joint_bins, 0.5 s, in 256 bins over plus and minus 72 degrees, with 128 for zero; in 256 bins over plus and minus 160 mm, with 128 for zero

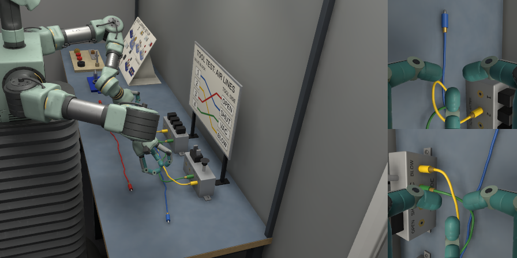R joints 94 41 -122 134 78 -115 -7, 469 -268 109, 54 -35 -77, -64 43 -64, 26, tips 0 -21 132, 18 11 133, -18 10 133. L joints 97 21 -126 130 89 -120 12, 468 178 109, 57 37 -73, 60 42 68, 26, tips 0 21 132, 18 -10 132, -18 -10 133. Torso joints 430. Base. Camera 102 -1358 974, 34 79 -52, 94 -34 9

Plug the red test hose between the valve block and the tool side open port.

135 94 118 123 172 125 192 48 128 128 128 128 128 128 128 128 128 128 156 122 136 141 119 152 46 128 128 128 128 128 128 128 128 128 129 128 128 128
